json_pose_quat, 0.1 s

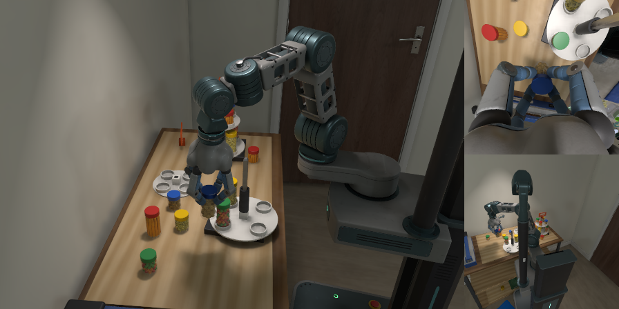R 463 304 205, 7 -6 -100, -93 37 -8, 34, tips 0 -26 157, 27 0 157, 0 27 157, -26 0 157. Base. Camera 200 1084 806, 22 -83 -51, -96 -26 2
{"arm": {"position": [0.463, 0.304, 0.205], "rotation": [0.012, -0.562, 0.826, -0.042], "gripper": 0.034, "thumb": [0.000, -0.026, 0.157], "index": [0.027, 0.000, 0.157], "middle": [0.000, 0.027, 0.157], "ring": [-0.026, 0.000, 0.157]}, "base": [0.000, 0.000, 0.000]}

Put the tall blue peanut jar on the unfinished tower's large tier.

{"arm": {"position": [0.412, 0.284, 0.189], "rotation": [0.005, -0.587, 0.809, -0.029], "gripper": 0.019, "thumb": [0.000, -0.013, 0.151], "index": [0.007, 0.000, 0.147], "middle": [0.000, 0.007, 0.148], "ring": [-0.006, 0.000, 0.147]}}
